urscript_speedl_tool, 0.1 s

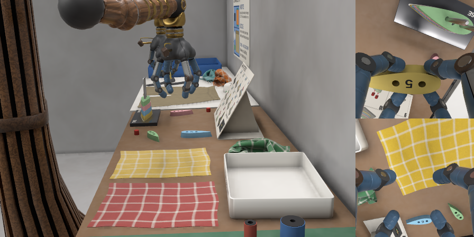R -12 263 1363, 0 100 0, -47 0 88, 85, tips 0 -52 179, 51 0 179, 0 52 179, -52 0 179. L -75 280 1942, 0 100 0, -91 0 42, 48, tips 0 33 178, 35 2 178, -2 -34 178, -35 -1 178. Base. Camera 522, -1 26 97, 100 4 0

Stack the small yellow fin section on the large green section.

speedl(in_tool([0.000, 0.000, 0.000, 0.00, 0.00, 0.00]), a=5) # right
rq_move(144) # right
set_thumb([0.000, 0.000, 0.000]) # right
set_index([0.000, 0.000, 0.000]) # right
set_middle([0.000, 0.000, 0.000]) # right
set_ring([0.000, 0.000, 0.000]) # right
speedl(in_tool([-0.015, 0.151, -0.042, 0.00, 0.01, 0.44]), a=5) # left
rq_move(213) # left
set_thumb([0.000, 0.000, 0.000]) # left
set_index([0.000, 0.000, 0.000]) # left
set_middle([0.000, 0.000, 0.000]) # left
set_ring([0.000, 0.000, 0.000]) # left
set_base([0.000, 0.000, 0.00])
